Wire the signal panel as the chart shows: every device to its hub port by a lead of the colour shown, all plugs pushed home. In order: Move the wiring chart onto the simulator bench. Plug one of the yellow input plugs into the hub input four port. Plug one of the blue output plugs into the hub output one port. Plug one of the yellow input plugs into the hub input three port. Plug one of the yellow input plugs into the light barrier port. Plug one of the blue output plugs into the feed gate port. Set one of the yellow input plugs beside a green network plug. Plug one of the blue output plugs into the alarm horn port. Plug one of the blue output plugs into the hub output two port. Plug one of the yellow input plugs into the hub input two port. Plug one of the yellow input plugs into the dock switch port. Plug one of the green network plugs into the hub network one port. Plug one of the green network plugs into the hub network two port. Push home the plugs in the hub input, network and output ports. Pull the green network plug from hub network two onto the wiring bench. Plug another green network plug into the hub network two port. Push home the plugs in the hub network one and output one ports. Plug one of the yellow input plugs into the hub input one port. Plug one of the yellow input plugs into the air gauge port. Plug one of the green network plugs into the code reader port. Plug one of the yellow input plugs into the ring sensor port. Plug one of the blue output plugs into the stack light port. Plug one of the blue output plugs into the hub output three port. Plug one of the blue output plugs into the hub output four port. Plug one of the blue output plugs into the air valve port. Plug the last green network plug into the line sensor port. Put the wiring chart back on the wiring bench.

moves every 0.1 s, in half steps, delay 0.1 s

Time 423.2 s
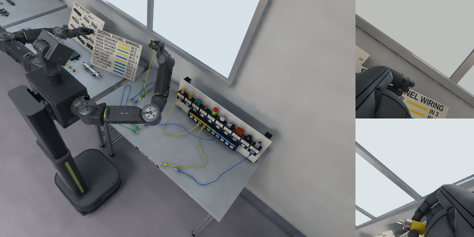C552 R486700534418509556557517580002t512528591i516548592m505538552r492536547l482535542e494724423 L377750611596526488487500401081t513510603i518411604m503410605r489410602l476412586e277731543

R512580513
R519634521e504562502
R499560496e501522486
R471448467
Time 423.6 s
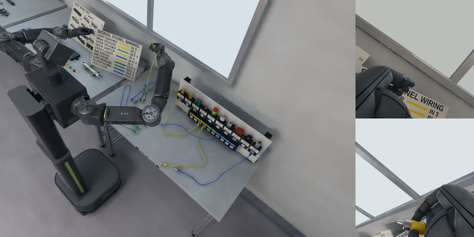C552 R487707536418509556557517580002t512528591i516548592m505538552r492536547l482535542e494728423 L377750610596526488487500401081t513510603i518411604m503410605r489410602l476412586e277731543

R459470478
R467554505500500500500
R507526505
R546442486e499478514
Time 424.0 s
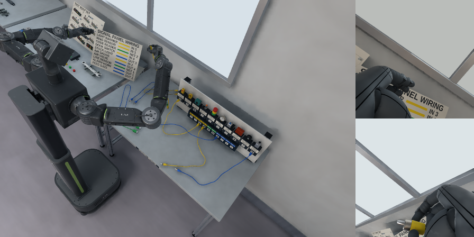C552 R483708534418509556557517580002t512528591i516548592m505538552r492536547l482535542e494728420 L377750610596526488487500401081t513510603i518411604m503410605r489410602l476412586e277731543

R551472494
R525556513
R483526499
R455440476
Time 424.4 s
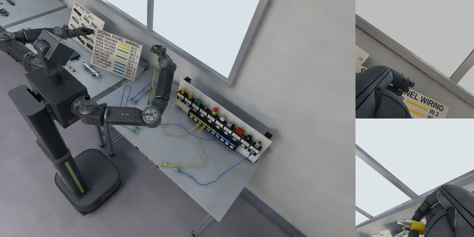C552 R489708534418509556557517581002t512528591i516548592m505538552r492536547l482535542e494728422 L377750611596526488487500401081t513510603i518411604m503410605r489410602l476412586e277731543

R453470486e498480483
R467554511e501516501
R508528506e501510507
R543430483e499476514
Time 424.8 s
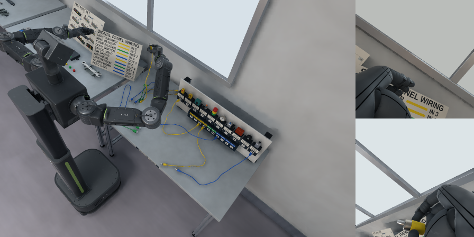C552 R483708534418509556557517580002t512528591i516548592m505538552r492536547l482535542e494728420 L377750610596526488487500401081t513510603i518411604m503410605r489410602l476412586e277731543

R537390478e498456515
R505422490e498464515
R486470502
R484494506
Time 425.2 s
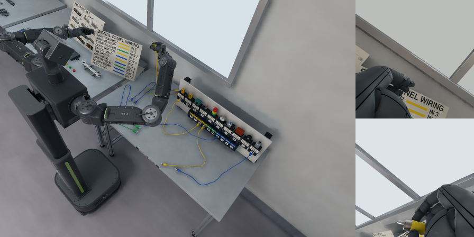C552 R488700533418508556557517581002t512528591i516548592m505538552r492536547l482535542e494724422 L377750611596526488487500401081t513510603i518411604m503410605r489410602l476412586e277731543

hold
hold
hold
R499498496
